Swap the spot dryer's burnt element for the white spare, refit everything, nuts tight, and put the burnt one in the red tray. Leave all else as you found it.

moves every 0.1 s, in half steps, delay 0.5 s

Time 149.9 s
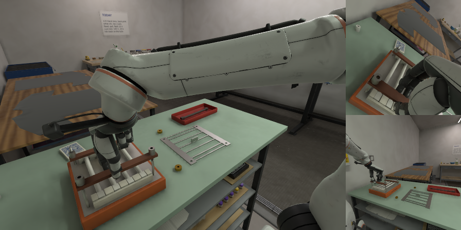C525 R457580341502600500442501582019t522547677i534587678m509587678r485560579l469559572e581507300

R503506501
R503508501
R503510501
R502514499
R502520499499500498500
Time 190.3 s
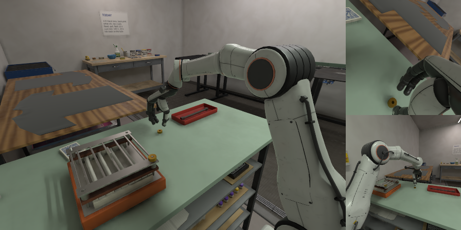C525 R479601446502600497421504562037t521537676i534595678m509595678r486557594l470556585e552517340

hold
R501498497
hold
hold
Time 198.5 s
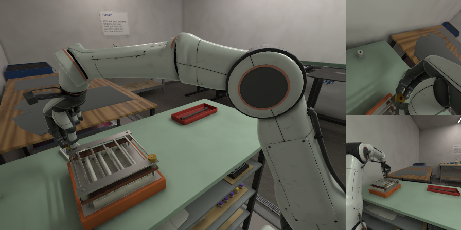C525 R410580372502600498416503555016t522547676i534585678m509583678r485561579l469560572e535515318

hold
hold
Rt500510498i499495499m500495499
Rt500503499i500498499m500498499
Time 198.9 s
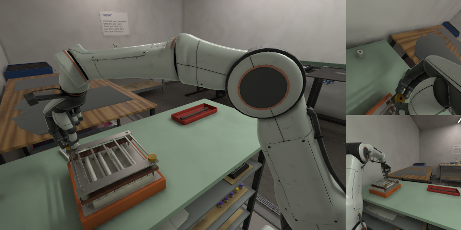C525 R410581372502600498416503555016t521547677i534585678m509584678r486561579l469560572e535515318

Rt500499500i500501500m500501500
Rt500499500i500501500
Rt500498500i500502500m500502500
Rt500498500i500502500m500503500
Rt500494500i499506500m500507500r500499502l500499502
Rt500493500i499508500m500509500r500500505l500500504
Rr500498505l500498505
Rt501498500r500497509l501497508
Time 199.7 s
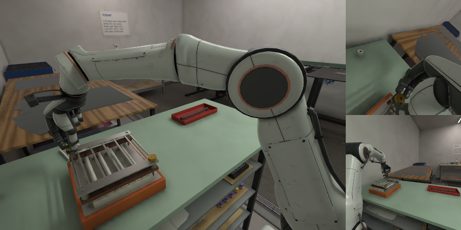C525 R410581372502600498416503555020t521545677i535587678m509585678r486561579l469560572e535515318

hold
Rr500501505l501500504
Rr500500503l501500502
Rr500500503l501500502
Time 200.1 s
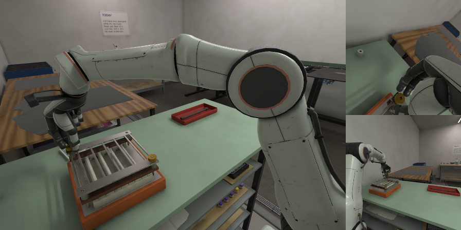C525 R410581372502600498416503555035t521538677i534595678m509594678r486560584l468559576e535515318

Rr500499502
Rr500499502l500499501
hold
hold
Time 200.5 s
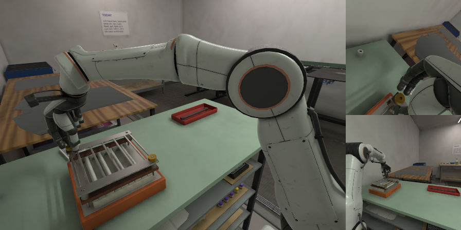C525 R410581372502600498416503555036t521538677i534596678m509595678r486559591l469557582e535515318

R502500499
R502502499
hold
R503498501
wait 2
R526496484
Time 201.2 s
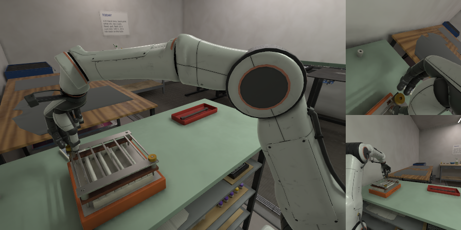C525 R410582372502600498416503555036t521538677i534596678m509595678r486557594l469555584e535515318

R545494478
R534492522i500499500
R505498567499500498500i499491498
R460498548i498487497
R426498491i499496499
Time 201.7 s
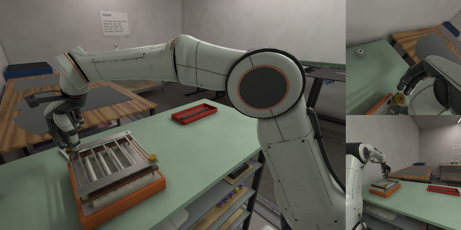C525 R412582371502600498416503555036t521538677i534596678m509595678r486557594l469555584e536515317

R445500432i500501500
R489498409
R540496441t511510500
R578496510
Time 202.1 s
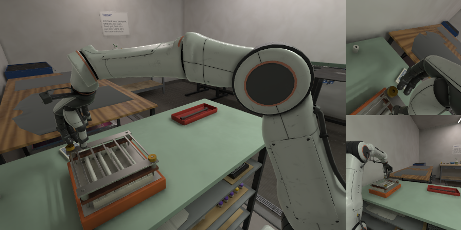C525 R414581379502600498416503555037t521538677i534595678m509596678r486557594l469555584e537514318

R562498569t500501500
R518502588m499488497
R465504554i497492499
R426500491m500499500
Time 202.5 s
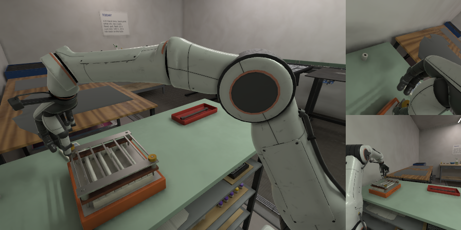C525 R408581365502600498416503555037t522537677i534595678m509595678r486557594l469555584e535515316

R445500432i500499500
R489498409m500501500
R541496443t512510499
R578496510t503503499
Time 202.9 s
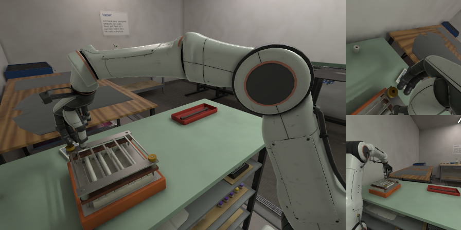C525 R412581379502600497416503554035t522539677i534596678m509594678r486557594l469555584e534516320

R561496570t500500499
R519502590t499499500m498489497
R467504556m499493498
R428500490m500499500
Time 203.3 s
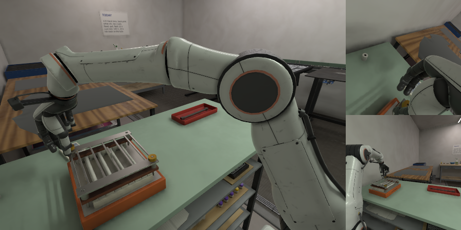C525 R408582365502600498416503555036t522538677i534595678m509595678r486557594l469555584e535515316

R445498432
R490498411
R542498447t511510499
R579498512t502503500
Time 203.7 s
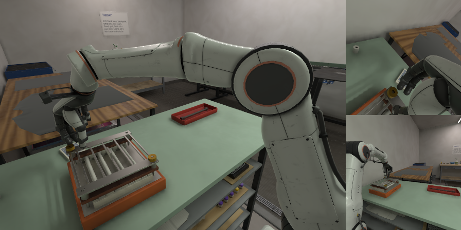C525 R412581379502600497416503554036t522538676i534595678m508595677r486557594l469555584e534516320

R560496568
R519500590t499500500m499489497
R465504554m500493498
R427500492m500499500
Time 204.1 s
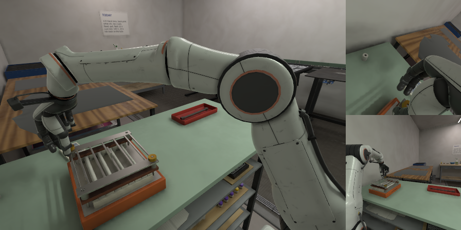C525 R409582365502600498416503555036t522537676i534595678m509595678r486557594l469555584e535515316

R445498432t500499500
R489496409
R540498441t512509500m500501500
R580500509t503504500
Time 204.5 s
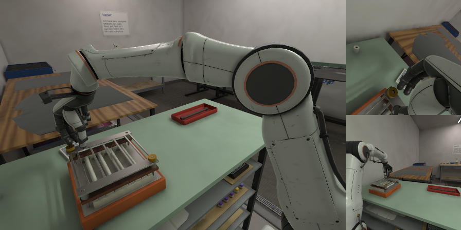C525 R412581379502600497416503554035t522538676i534595678m509595678r486557594l469555584e534516320

R561496570t500501500
R519500590m498489497
R465504554m499493498
R428500490m500499500
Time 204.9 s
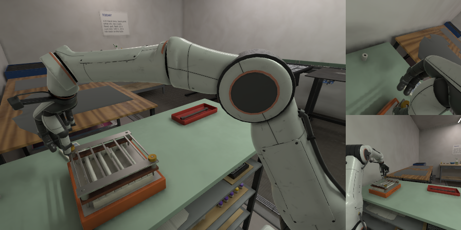C525 R408582365503600498416503555037t522537677i534595678m509595678r486557594l469555584e535515316

R445498434
R490498411
R542500445t511510499
R578498510t503503500
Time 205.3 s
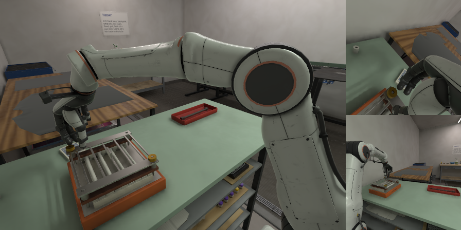C525 R411581379502600497416503554035t522538677i534595678m509595677r486557594l469555584e534516320

R562494569t500501500
R519500590t499499500m499489497
R466504556m499493498
R427500492m500499500
